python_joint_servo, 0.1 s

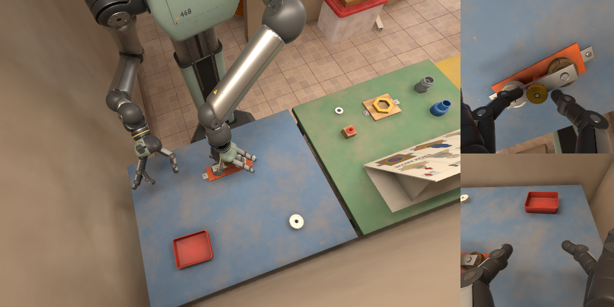R joints -34 3 33 135 -41 -38 123, 423 -363 147, 82 -2 -57, -3 -100 0, 72, tips 0 -46 145, 23 100 131, 0 44 146, -23 100 131. L joints 91 -18 -124 72 -58 11 -128, 460 -135 69, 0 0 -100, -64 -76 0, 40, tips 0 30 145, 23 -102 129, 0 -28 147, -23 -101 131. Torso joints 858. Base. Camera 799 -196 903, -40 9 -91, 45 88 -11
right.servo_j([-0.596, 0.060, 0.572, 2.362, -0.722, -0.656, 2.138])
right.gripper.move(0.072)
right.move_thumb(0.000, -0.046, 0.145)
right.move_index(0.023, 0.100, 0.131)
right.move_middle(0.000, 0.044, 0.146)
right.move_ring(-0.023, 0.100, 0.131)
left.servo_j([1.587, -0.306, -2.158, 1.254, -1.004, 0.191, -2.231])
left.gripper.move(0.040)
left.move_thumb(0.000, 0.030, 0.145)
left.move_index(0.023, -0.102, 0.129)
left.move_middle(0.000, -0.028, 0.147)
left.move_ring(-0.023, -0.101, 0.131)
torso.move(0.858)
base.move(0.000, 0.000, 0.000)

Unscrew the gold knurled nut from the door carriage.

right.servo_j([-0.597, 0.062, 0.573, 2.365, -0.724, -0.657, 2.143])
right.move_thumb(0.000, -0.045, 0.145)
right.move_index(0.023, 0.104, 0.128)
right.move_ring(-0.023, 0.104, 0.128)
left.servo_j([1.579, -0.296, -2.138, 1.259, -1.022, 0.167, -2.371])
left.move_thumb(0.000, 0.029, 0.145)
left.move_index(0.023, -0.102, 0.130)
left.move_middle(0.000, -0.029, 0.147)
left.move_ring(-0.023, -0.103, 0.129)
torso.move(0.857)
